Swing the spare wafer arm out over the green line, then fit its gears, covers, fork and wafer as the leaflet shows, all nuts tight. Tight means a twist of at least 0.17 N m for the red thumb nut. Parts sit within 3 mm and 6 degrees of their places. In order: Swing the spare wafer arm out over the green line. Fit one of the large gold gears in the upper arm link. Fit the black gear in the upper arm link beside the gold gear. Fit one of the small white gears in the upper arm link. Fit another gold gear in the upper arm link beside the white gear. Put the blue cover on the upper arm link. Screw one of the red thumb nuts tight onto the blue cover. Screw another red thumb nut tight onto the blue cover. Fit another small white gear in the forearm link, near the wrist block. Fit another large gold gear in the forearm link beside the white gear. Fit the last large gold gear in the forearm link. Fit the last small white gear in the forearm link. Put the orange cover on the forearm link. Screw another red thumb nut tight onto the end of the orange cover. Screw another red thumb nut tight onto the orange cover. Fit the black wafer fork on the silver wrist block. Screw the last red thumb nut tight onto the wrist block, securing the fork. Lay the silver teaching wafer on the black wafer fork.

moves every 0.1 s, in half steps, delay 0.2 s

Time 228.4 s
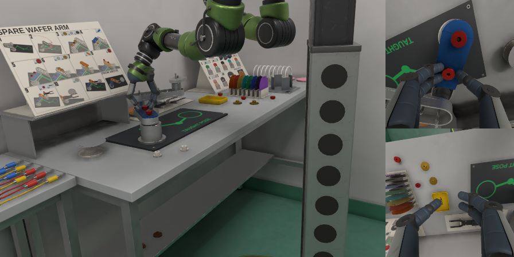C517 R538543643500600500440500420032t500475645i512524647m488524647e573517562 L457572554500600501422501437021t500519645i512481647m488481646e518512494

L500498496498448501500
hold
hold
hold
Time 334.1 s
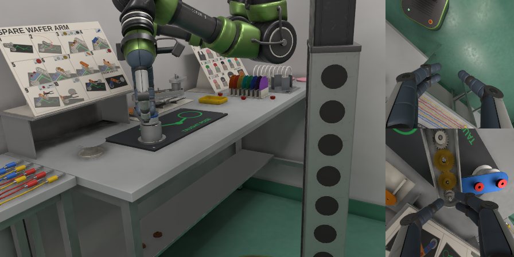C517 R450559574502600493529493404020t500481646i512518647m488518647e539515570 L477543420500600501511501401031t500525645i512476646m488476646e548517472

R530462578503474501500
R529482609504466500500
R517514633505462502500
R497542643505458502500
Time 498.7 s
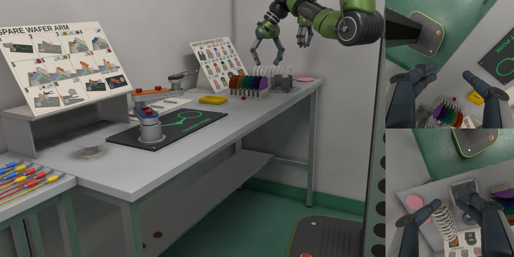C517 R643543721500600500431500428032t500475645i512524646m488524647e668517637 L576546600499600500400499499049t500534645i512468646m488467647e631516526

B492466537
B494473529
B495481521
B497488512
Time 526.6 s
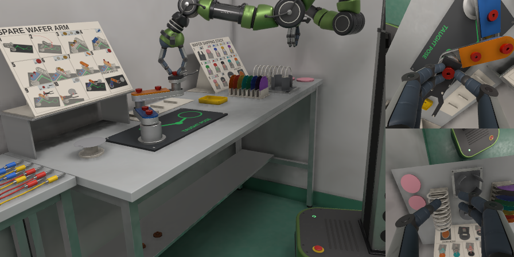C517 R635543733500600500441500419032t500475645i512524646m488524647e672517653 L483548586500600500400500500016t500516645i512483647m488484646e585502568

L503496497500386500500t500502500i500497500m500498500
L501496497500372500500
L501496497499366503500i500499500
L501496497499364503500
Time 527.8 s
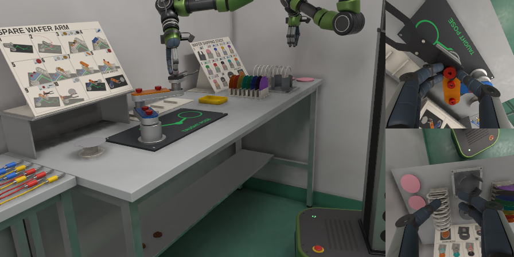C517 R635543733500600500441500419032t500475645i512524646m488524647e672517653 L484548586500600500526500403022t500520645i512480647m488481647e561475579

L504496499500498500500
hold
L504498499
hold
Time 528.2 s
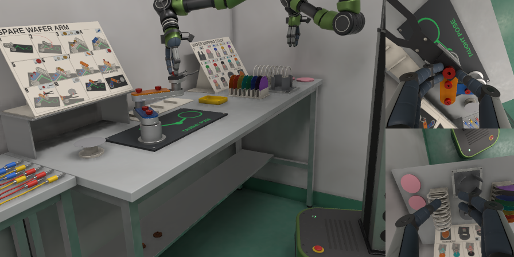C517 R635543733500600500441500419032t500475645i512524646m488524647e672517653 L484548585500600500529500404022t500520645i512480647m488481647e560474579

hold
Lt500496500i500505500m500504500
Lt500495500m500505500
Lt500501500i500505500m500505500
Lt500501500i500500499m500505500
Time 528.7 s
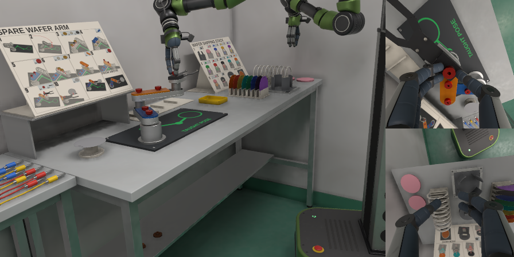C517 R635543733500600500441500419032t500475645i512524646m488524647e672517653 L484548585500600500529500404019t500519646i512481647m488483647e560474579

Lt500496498i500504498m500502499
Lt500490497i500506498m500504498
L504498499500506500500t500489497i500507498m500504498
L502498499500542500500
L502498499500582500500t500492497i500507498m500505498
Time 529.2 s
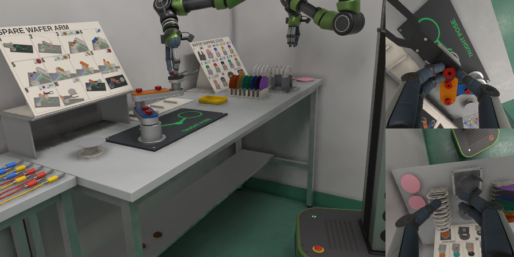C517 R635543733500600500441500419032t500475645i512524646m488524647e672517653 L484548585500600500529500404016t500518645i512483647m488485646e560474579

L502498499500614500500t500491497i500508498
L502496499500630500500m500506498
L502496499498636501500t500489496i500509497
L502496499499638503500i500510497m500507498
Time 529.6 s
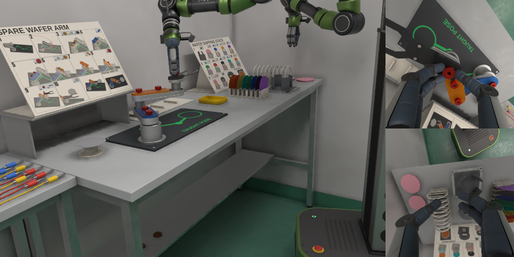C517 R635543733500600500441500419032t500475645i512524646m488524647e672517653 L484548586501600501487501401015t500517645i512483647m488486646e570487577

L502496499499638503500
L504496499501638502500
L504496499501638502500
L502496499501632504500
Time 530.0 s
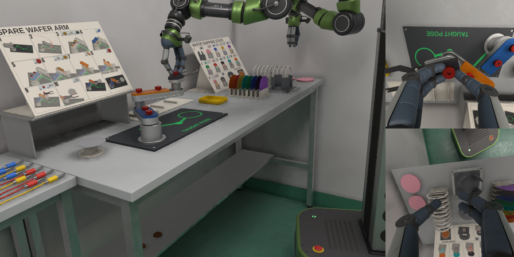C517 R635543733500600500441500419032t500475645i512524646m488524647e672517653 L484548586502600500423501436015t500517645i512483647m488486646e581498572

L501496497501596504500
L501496497501556504500
L501496497501524504500
hold
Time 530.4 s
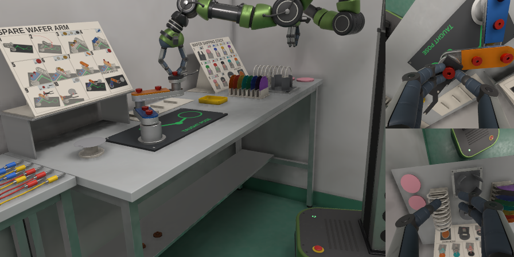C517 R635543733500600500441500419032t500475645i512524646m488524647e672517653 L484548586501600500400501495015t500517645i512483647m488486647e585502568

hold
hold
L500494496500496500500t500492497i500507498m500505498
L500494496500486500500t500497499i500502499m500502499
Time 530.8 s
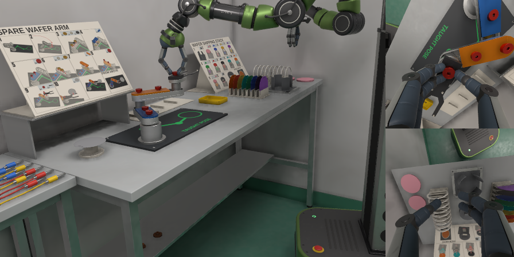C517 R635543733500600500441500419032t500475645i512524646m488524647e672517653 L484548586500600500400500502015t500517645i512483647m488486647e586502567

L500494496500452500500t500501500i500499500m500499500
L502494495500414500500t500502500i500498500m500498500
L502494495500384500500t500503500i500497500m500497500
L503496497498370501500
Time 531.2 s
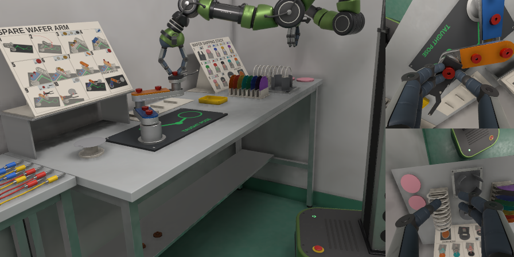C517 R635543733500600500441500419032t500475645i512524646m488524647e672517653 L484548586501600500402501482019t500519646i512482647m488483647e585501569

L501496497498366501500
L499498498498366501500
L500498500498364501500
L501498497498364501500m500499500
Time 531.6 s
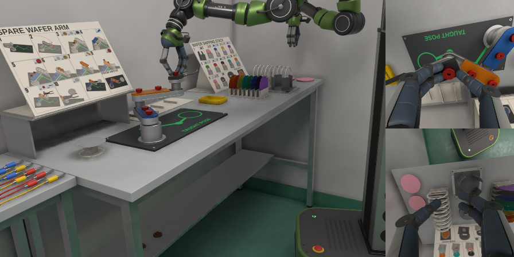C517 R635543733500600500441500419032t500475645i512524646m488524647e672517653 L484547586501600501437502422023t500521646i512479647m488481647e578495574

L503498497496364501500i500501500
L505498496496372500500
L505496496496406500500
L505494496497446499500
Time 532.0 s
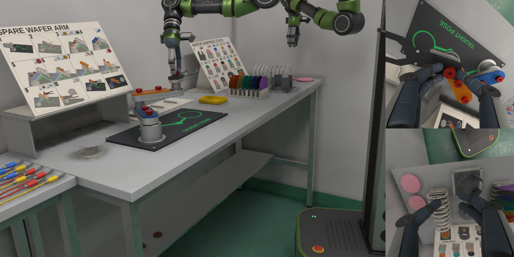C517 R635543733500600500441500419032t500475645i512524646m488524647e672517653 L484548586500600501506501400023t500521646i512480647m488481647e565481578

hold
hold
hold
hold
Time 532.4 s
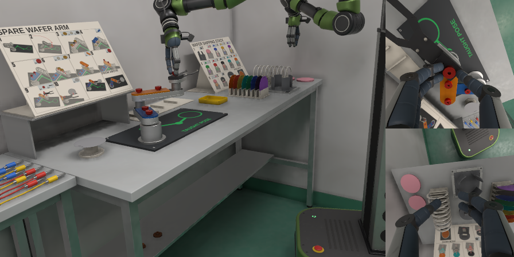C517 R635543733500600500441500419032t500475645i512524646m488524647e672517653 L484547585500600500529499404023t500521646i512480647m488481647e560474579

Lt500496500i500506500m500505500
Lt500495500m500506500
Lt500495500i500507499
Lt500500499i500501499m500506500
Lt500496498i500505498m500504498
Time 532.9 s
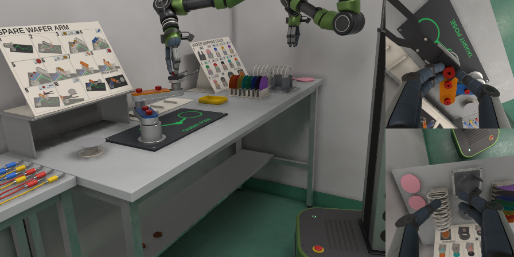C517 R635543733500600500441500419032t500475645i512524646m488524647e672517653 L484547585501600500529500404017t500518646i512483648m488484647e560473579

Lt500491497i500508497m500506497
L503498497500506500500
L504498499501542502500
L502500499501582502500
L504498499501614502500t500492497
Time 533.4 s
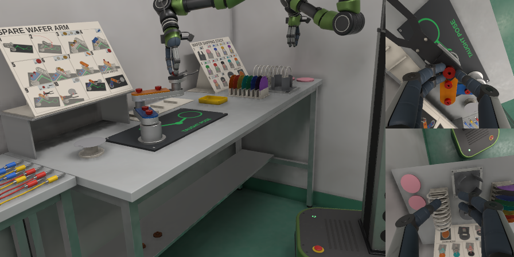C517 R635543733500600500441500419032t500475645i512524646m488524647e672517653 L484548586501600500524500403016t500518645i512484647m488486647e561475579

L504498499500630500500t500491497i500508497m500506498
L504498499498636501500t500490496i500509497m500507498
L502498499498638501500t500489496i500510497m500508497
L504498499499640503500
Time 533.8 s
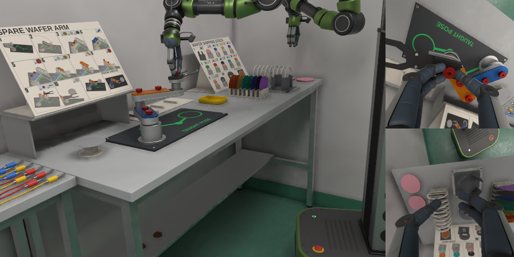C517 R635543733500600500441500419032t500475645i512524646m488524647e672517653 L484548586501600501461501408015t500517645i512484647m488486647e573490576

L504498499499640503500
L504498499500640504500
L504500499500632504500
L501498497500596504500
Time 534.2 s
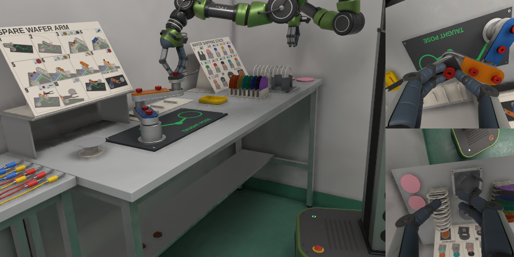C517 R635543733500600500441500419032t500475645i512524646m488524647e672517653 L484548586502600500408502460015t500518645i512484647m488486646e583500571

L501498497501556504500
hold
hold
hold
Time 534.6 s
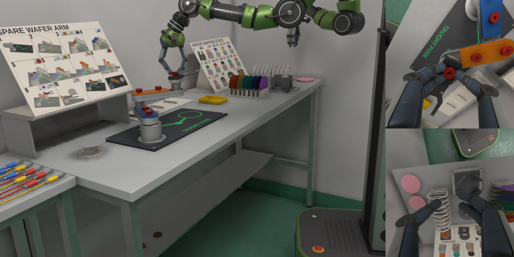C517 R635543733500600500441500419032t500475645i512524646m488524647e672517653 L484548586500600500400500501015t500517645i512484647m488486646e586502568

hold
L501498497500496500500t500492497i500507497m500506498
L500496496500486500500t500497499i500502499m500502499
L500496496499452498500t500501500i500499500m500499500
L502496495499414498500t500502500i500498500m500498500
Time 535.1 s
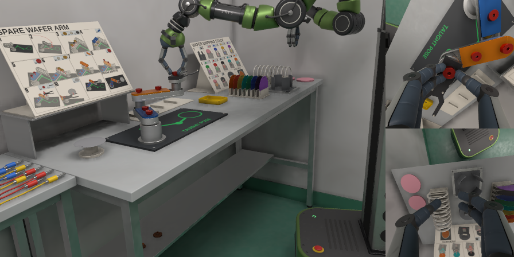C517 R635543733500600500441500419032t500475645i512524646m488524647e672517653 L484548586500600500400500501015t500518645i512484647m488486647e586502568

L502496495500386500500t500503500i500497500m500498500
L503498497501372502500
L501496497499366503500
L501496497498364501500t500499500
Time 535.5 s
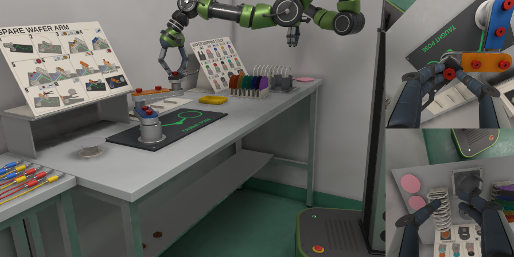C517 R635543733500600500441500419032t500475645i512524646m488524647e672517653 L484548585501600501409501458021t500521645i512482647m488482647e582499571

L500496500498364501500t500499500
L501498497498364501500
L502498499498364501500i500499500m500499500
L503498497497372499500
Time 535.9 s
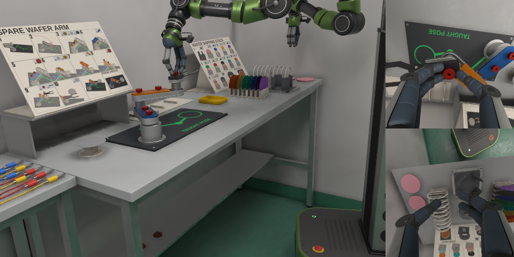C517 R635543733500600500441500419032t500475645i512524646m488524647e672517653 L484548586500600502461502408022t500520645i512481647m488482647e572489576

L505496496497406499500i500499500
L507496495497446499500
hold
hold
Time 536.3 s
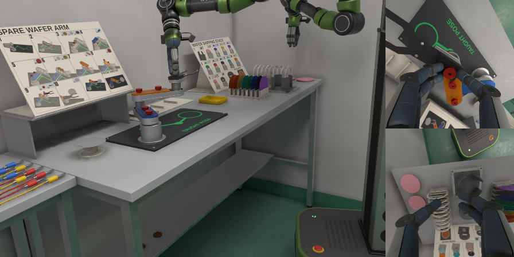C517 R635543733500600500441500419032t500475645i512524646m488524647e672517653 L484548586500600501524501403023t500520645i512480647m488481647e562476578

Lm500499500
Lt500501500
Lt500496500i500506499m500505499
Lt500495500
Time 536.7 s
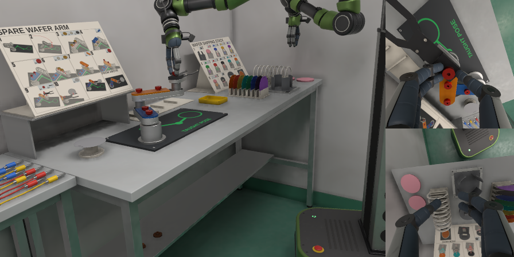C517 R635543733500600500441500419032t500475645i512524646m488524647e672517653 L485548585500600500529500404023t500520645i512480647m488481647e561475578

Li500506500m500506500
Lt500499499i500501499m500501499
Lt500494497i500504498m500504498
Lt500490496i500507497m500507497
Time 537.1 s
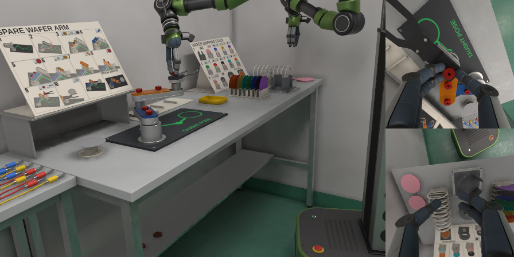C517 R635543733500600500441500419032t500475645i512524646m488524647e672517653 L484548585500600500529500404018t500518646i512483647m488483647e561475578

L501498497500506500500t500490496i500508497m500508497
L501498497500542500500
L499498498500582500500
L501496497500614500500
L501496497500630500500
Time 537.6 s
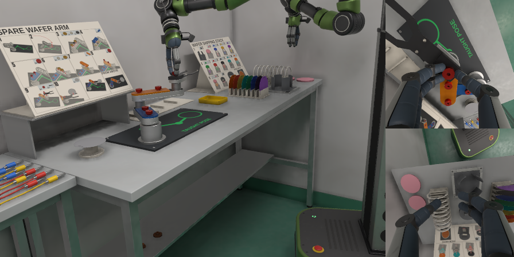C517 R635543733500600500441500419032t500475645i512524646m488524647e672517653 L484548585500600500519500402016t500517645i512483646m488484646e564480578

L501496497501636502500
L501496497501638502500t500492498i500507498m500505499
L501496497499638503500t500494498i500505498m500504499
L499496498499638503500
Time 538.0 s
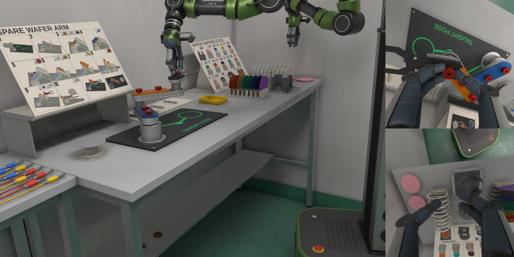C517 R635543733500600500441500419032t500475645i512524646m488524647e672517653 L484548586501600502452502412016t500517645i512483646m488485646e576494574

L499498498499638503500t500493497i500506498m500506498
L499496498501630504500t500492497i500507498
L499496498501596504500t500491497i500508498m500507498
hold
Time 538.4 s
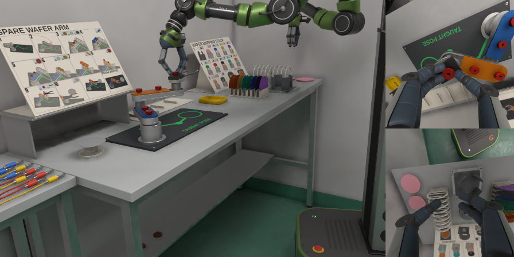C517 R635543733500600500441500419032t500475645i512524646m488524647e672517653 L484548586502600500405502469016t500517645i512483646m488484646e584500569

Lm500508497
Li500509497
hold
L501498497500500500500
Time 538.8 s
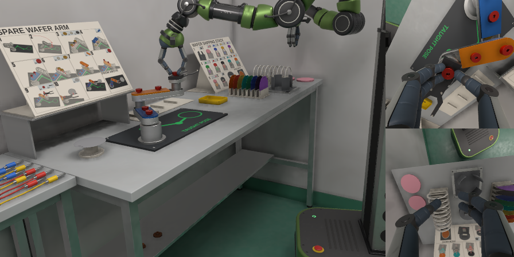C517 R635543733500600500441500419032t500475645i512524646m488524647e672517653 L483548586501600500400500501016t500516645i512483647m488483647e585502567

Lt500494498i500507498m500507498
L501496497500496500500t500498499i500502499m500502499
L502494499500486500500t500501500i500499500m500499500
L504494499499452498500t500502500i500498500m500498500
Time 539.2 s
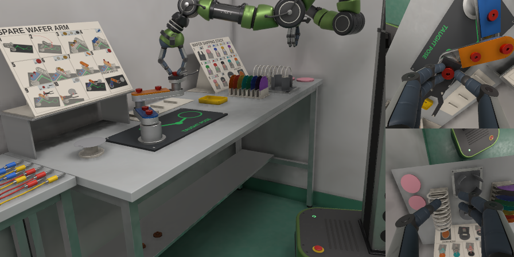C517 R635543733500600500441500419032t500475645i512524646m488524647e672517653 L483548586500600500400500502016t500516645i512483647m488483647e585502567

L504496499499414498500t500502500i500498500
L504498499500384500500
L504498499498370501500
L502496499498366501500
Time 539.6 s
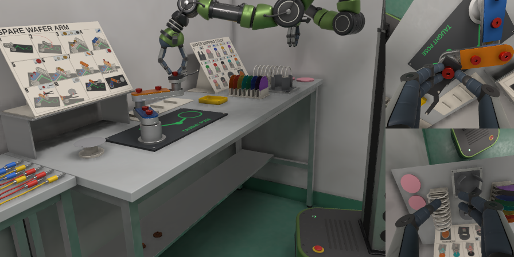C517 R635543733500600500441500419032t500475645i512524646m488524647e672517653 L484548586501600501403501474021t500518645i512480647m488481647e583500570

L501496497498364501500
L501498497496364501500
L503498497496364501500
L503498497496366500500
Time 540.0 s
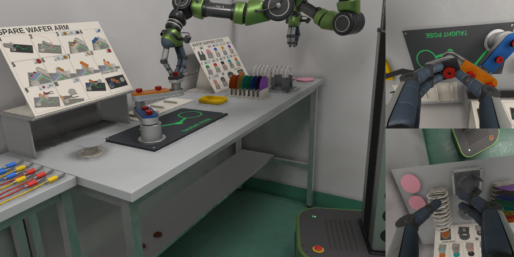C517 R635543733500600500441500419032t500475645i512524646m488524647e672517653 L484548586501600502445502417022t500519645i512480647m488481647e575492575

L505498496497372499500
L505496496497406499500
Lt500499499
hold
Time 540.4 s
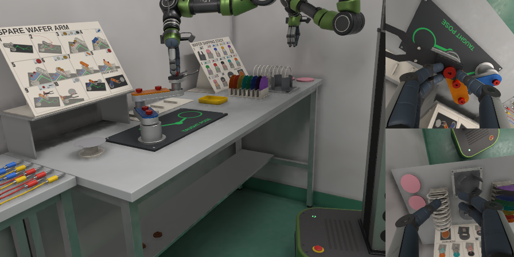C517 R635543733500600500441500419032t500475645i512524646m488524647e672517653 L484548586500600501514501401022t500520645i512480647m488481647e562476578

L506496498500492500500
Lt500499500
hold
hold
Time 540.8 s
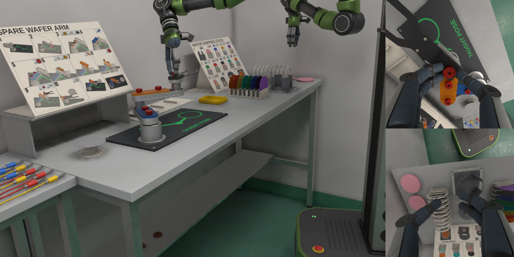C517 R635543733500600500441500419032t500475645i512524646m488524647e672517653 L484548585501600500529500404021t500519644i512480647m488481647e560473579

Lt500502501i500505500m500505500
Lt500503501i500506500
Li500506500m500505500
Li500501500m500506500
Lt500497500i500503499m500502499
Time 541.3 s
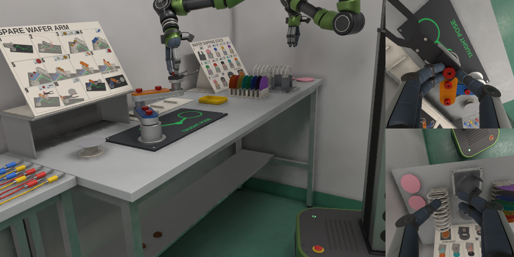C517 R635543733500600500441500419032t500475645i512524646m488524647e672517653 L484548586501600500529500404020t500521645i512484647m488485647e560473579

Lt500494498i500505498m500504498
Lt500490497i500508497m500507497
Lt500494498i500507498m500506498
L503498497500508500500m500506498
L501498497500542500500i500507498
L502498499500582500500i500508497
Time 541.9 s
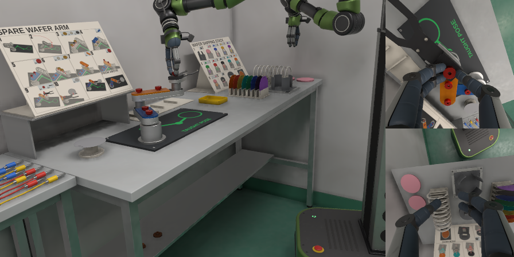C517 R635543733500600500441500419032t500475645i512524646m488524647e672517653 L484548586501600500529500404016t500518645i512484647m488486647e560474579

L501498497500614500500t500494498
L503498497501630502500t500493498m500506498
L501498497499636503500t500492497i500508497m500507497
L501498497499638503500t500491497i500509497
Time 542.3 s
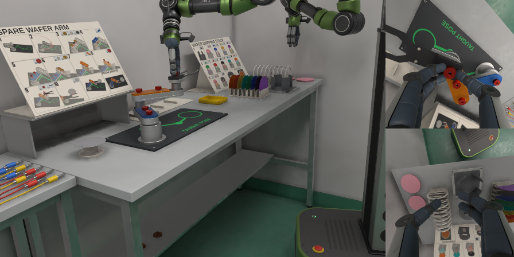C517 R635543733500600500441500419032t500475645i512524646m488524647e672517653 L484548586501600501478501402016t500519645i512485647m488487646e570486577

L501498497499638503500
L501498497499638503500t500493498i500508497m500506498
L501496497499638503500t500492498i500509497m500507498
L499496498500630504500t500491497m500507497
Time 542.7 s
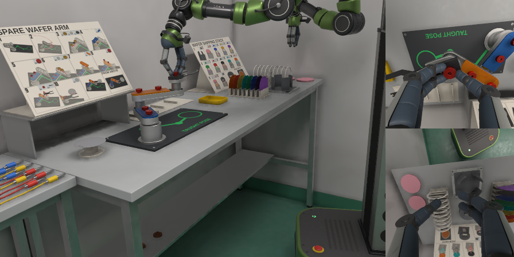C517 R635543733500600500441500419032t500475645i512524646m488524647e672517653 L484548586502600500417502444015t500518645i512485647m488487646e581498572

L499496496500596504500
Li500510496
hold
hold
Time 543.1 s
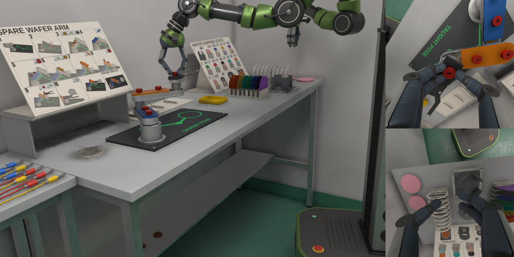C517 R635543733500600500441500419032t500475645i512524646m488524647e672517653 L484548586500600499400500499015t500518644i512484647m488486646e585502568

hold
hold
L499496496502496499500t500495498i500508497m500507498
L499494496502486499500t500498499i500503499m500502499
L500494496502452499500t500501500i500499500m500499500
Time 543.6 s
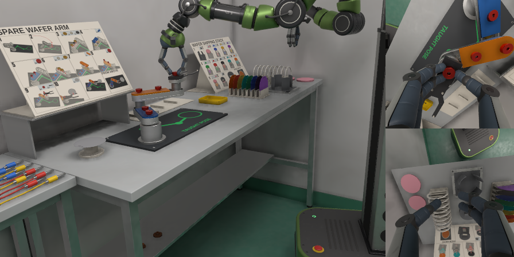C517 R635543733500600500441500419032t500475645i512524646m488524647e672517653 L484548586500600499400500502015t500517644i512484647m488486646e586502568

L500496496502414499500t500502500i500498500m500498500
L501496497500384500500t500502500i500498500
L501498497500370500500
L502496499498366501500
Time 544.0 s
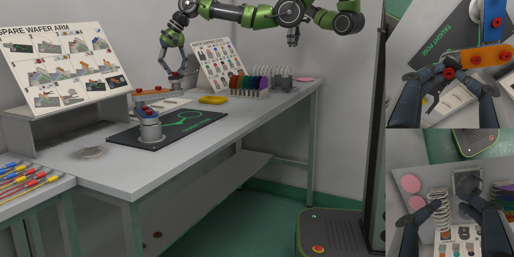C517 R635543733500600500441500419032t500475645i512524646m488524647e672517653 L484548586500600501403501475020t500519645i512482647m488482647e584500570

L503498497498364501500t500499500
L503496497498364501500
L503498497497364499500i500499500m500499500
L503498497497364499500
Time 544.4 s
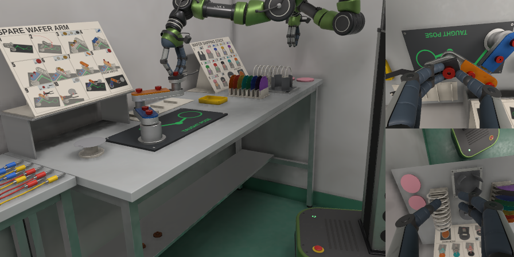C517 R635543733500600500441500419032t500475645i512524646m488524647e672517653 L484548586500600502444501417021t500520645i512481647m488482647e575492575

L504498499497372499500
L505496496497406499500
L507496495497446499500t500499500
hold
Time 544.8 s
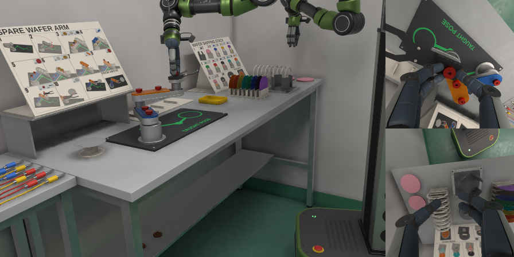C517 R635543733500600500441500419032t500475645i512524646m488524647e672517653 L484548586500600501513501401021t500520645i512480647m488482647e563477578

Lt500498500
L504496499
hold
Lt500499499
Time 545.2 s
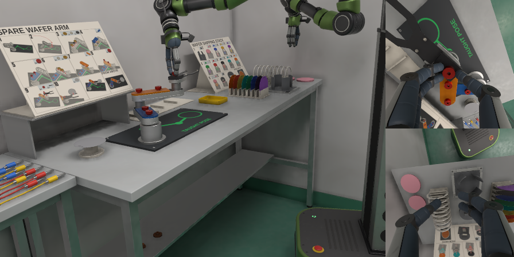C517 R635543733500600500441500419032t500475645i512524646m488524647e672517653 L484548585500600500529500404021t500519645i512480647m488481647e561474578

Lt500501500i500506499m500505499
Lm500506500
Lt500502501i500506500
Li500500499m500505500
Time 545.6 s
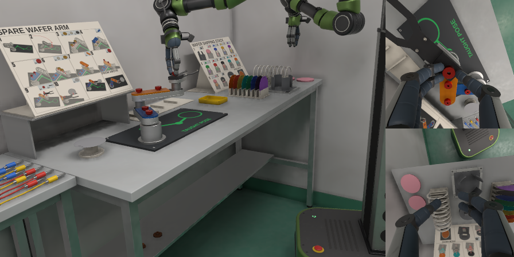C517 R635543733500600500441500419032t500475645i512524646m488524647e672517653 L484548585500600500529500404019t500520645i512482647m488484647e560474579

Lt500497499i500503499m500502499
Lt500492497i500507497m500505497
L503498497500506500500
L504498499500540500500
L502498499500582500500i500507498m500506498
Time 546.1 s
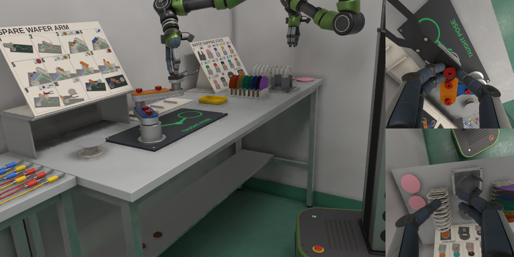C517 R635543733500600500441500419032t500475645i512524646m488524647e672517653 L484548586500600500529500404017t500519645i512483647m488486646e560474579

L502498499500614500500
L501496497501630502500i500508497
L501496497499636503500t500493498
L501498497499638503500t500492498i500509497m500506498
